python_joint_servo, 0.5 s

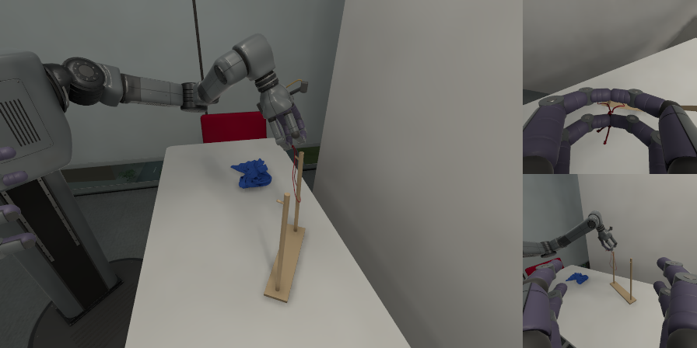R joints 7 15 13 125 -85 82 -133, 497 -87 484, 29 95 -7, 96 -29 -1, 151, tips 22 -87 176, 22 87 176, -22 87 176, -22 -87 176. L joints 40 65 -22 112 55 -96 137, 682 472 379, 47 18 -87, 36 -93 0, 0, tips 22 7 157, 22 -6 157, -22 -7 157, -22 8 157. Torso joints 652. Camera 929 -125 699, -44 71 -56, 84 53 2
right.servo_j([0.126, 0.267, 0.231, 2.189, -1.481, 1.438, -2.327])
right.gripper.move(0.151)
right.move_thumb(0.022, -0.087, 0.176)
right.move_index(0.022, 0.087, 0.176)
right.move_middle(-0.022, 0.087, 0.176)
right.move_ring(-0.022, -0.087, 0.176)
left.servo_j([0.693, 1.141, -0.385, 1.961, 0.963, -1.673, 2.397])
left.gripper.move(0.000)
left.move_thumb(0.022, 0.007, 0.157)
left.move_index(0.022, -0.006, 0.157)
left.move_middle(-0.022, -0.007, 0.157)
left.move_ring(-0.022, 0.008, 0.157)
torso.move(0.652)

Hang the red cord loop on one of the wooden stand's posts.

right.servo_j([0.126, 0.267, 0.232, 2.190, -1.481, 1.438, -2.326])
left.servo_j([0.664, 1.124, -0.404, 1.921, 0.929, -1.618, 2.380])
left.move_thumb(0.022, 0.000, 0.151)
left.move_index(0.022, 0.006, 0.150)
left.move_middle(-0.022, 0.004, 0.150)
left.move_ring(-0.022, -0.003, 0.150)
